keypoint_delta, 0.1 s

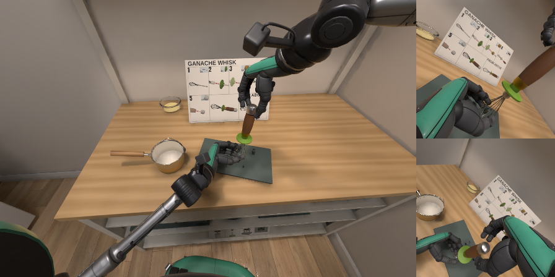R 107 223 324, -1 100 -3, -34 2 94, 38, tips 15 20 124, 24 73 125, 6 74 125, -10 41 65, -22 39 59. L 99 403 325, 93 25 25, 26 0 -97, 21, tips 15 -27 124, 21 -61 125, 3 -64 126, -13 -56 122, -28 -59 109. Base. Head 9 41. Camera 522, -1 72 70, 100 1 0

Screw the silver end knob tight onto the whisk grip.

R502501501519502510472499491t500500500m500500500r500500500l500500499 L500500500496501515503501486t501475492i500511497m502518490r500498501l500500500
